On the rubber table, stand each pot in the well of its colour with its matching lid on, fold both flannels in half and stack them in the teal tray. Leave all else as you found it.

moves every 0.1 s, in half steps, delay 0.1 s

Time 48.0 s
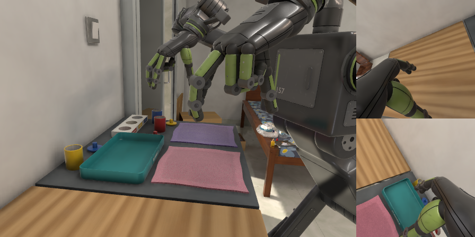C516 R495525412497600507407500463095t515491624i524601626m506602625r491540566l479539560e507481495 L520520332500600500596500529096t515512623i524395624m506394625r490460566l479461560e591509291

R407552501511488507500t500504501i500498500m500499500r499500500l500501500
R407552501509488507500t500514502i500493501m500492500r500500499l500500499e489530493
R407552501508488506500t500499499i500497499m500496500r500500501l500500501e490526489
R407552501508490506500t500503500i500499500r500499500l501500500
R407552501509490507500t500492498i500502499m500499500l500500501
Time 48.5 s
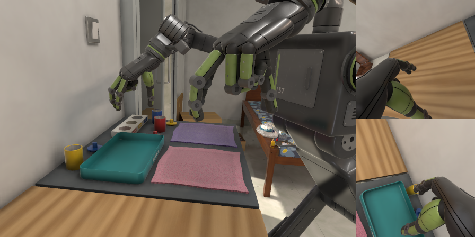C516 R469539412492598516411500454077t515504626i524594626m506596625r490540566l479539559e504490494 L521520332500600500596500529096t515512623i524395624m506394625r490460566l479461560e591509291

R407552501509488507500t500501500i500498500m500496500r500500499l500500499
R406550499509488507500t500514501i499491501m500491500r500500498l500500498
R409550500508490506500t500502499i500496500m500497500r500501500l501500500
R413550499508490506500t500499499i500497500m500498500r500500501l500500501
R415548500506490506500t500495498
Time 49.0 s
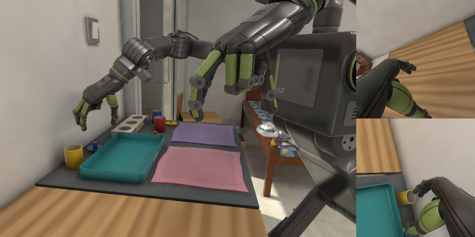C516 R444553412486596523416501445066t515508626i523590626m506589625r490540565l479539558e500499486 L521520332500600500596500529096t515512623i524395624m506394625r490460566l479461560e591509291

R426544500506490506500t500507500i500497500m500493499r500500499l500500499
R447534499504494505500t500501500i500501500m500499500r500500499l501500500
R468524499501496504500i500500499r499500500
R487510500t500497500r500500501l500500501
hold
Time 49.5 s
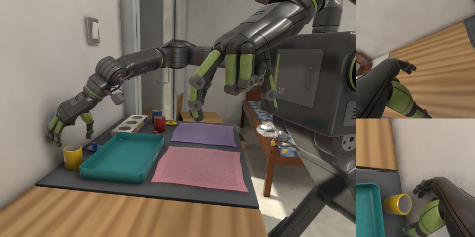C516 R426565411481594527420501440068t515506625i524590626m506588625r490540565l479539559e499506476 L520520332500600500596500529096t515512623i524395624m506394625r490460566l479461560e591509291

hold
R501496502
R501496496500498500500
R500492481500494500500
R498490465501490502500
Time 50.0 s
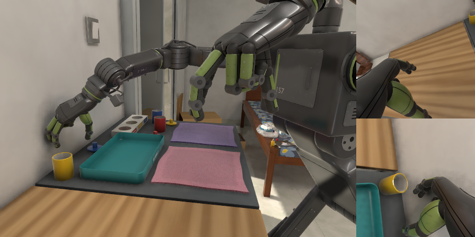C516 R426565411480594527421501439070t515504625i524589625m506589625r490540566l479539560e499507476 L521520332500600500596500529096t515512623i524395624m506394625r490460566l479461560e592509291

R498492446499486503500
R498496439498486501500
R497498450498488501500
R498500469501492502500
R500498487
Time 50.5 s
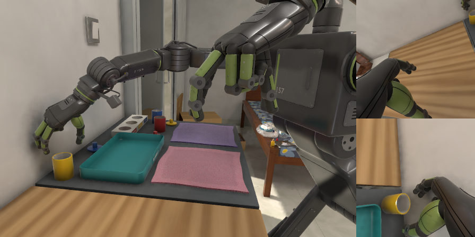C516 R425564398477594524428500431070t515504625i524589625m506589625r490540566l479539560e499508464 L521520332500600500596500529096t515512623i524395624m506394625r490460566l479461560e591509291

hold
hold
hold
hold
hold
R504496505
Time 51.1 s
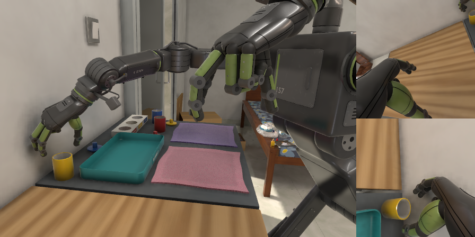C516 R425564396476594524429500430070t515504625i524589625m506589625r490540566l479539560e499508463 L521520332500600500596500529096t515512623i524395624m506394625r490460566l479461560e591509291

hold
hold
hold
R503512501497500499500
R503528501t500503500i500497501m500497500
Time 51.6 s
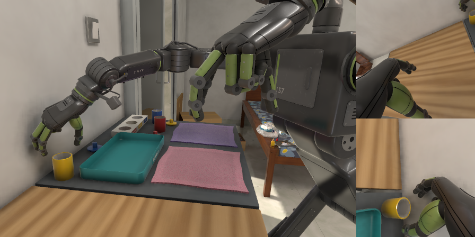C516 R425564396476594524429499430070t515504625i524589625m506589625r490540566l479539560e499508463 L521520332500600500596500529096t515512623i524395624m506394625r490460566l479461560e591509291

R503540503499498498500t500505500i500495501r500500499l500500499
R503542503t500503500i500494500m500496500r499500500l501500500
R503534501t500503500i500496500m500495500r499500500
R503526501t500503500i500496500m500495500r500500501
R503512501i500495500m500495500
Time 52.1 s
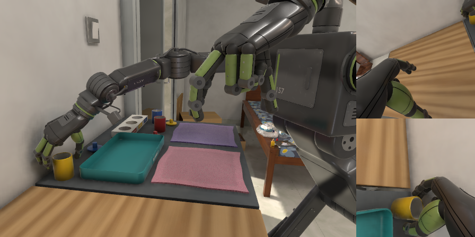C516 R425574396477594523429500429060t515509625i523583625m506584625r490540566l479539560e500513462 L521520332500600500596500529096t515512623i524395624m506394625r490460566l479461560e591509291

Rt500504500m500495500
R501498504t500504500i500495500m500495500
Rt500504500i500495500m500495500
Rt500504500i500495500m500495500
Rt500504500i500495500m500495500
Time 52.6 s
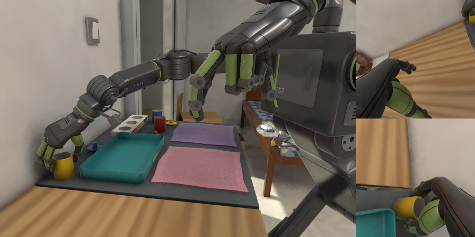C516 R425575396476594523429500429048t515514625i523576625m506576625r490540567l479539560e500514462 L521520332500600500596500529096t515512623i524395624m506394625r490460566l479461560e591509291

Rt500499500i500501500m500495500
Rt500505499i500498499m500498499r500500499
Rt501515498i499494499m500495498r500500497l500500498
R501494504t501524496i499489498m500492497l500500497
R503476508t502524495i499489498m500490497r500500497
R505454515500502500500t501524495i499487498m500488497r500500497l501500497
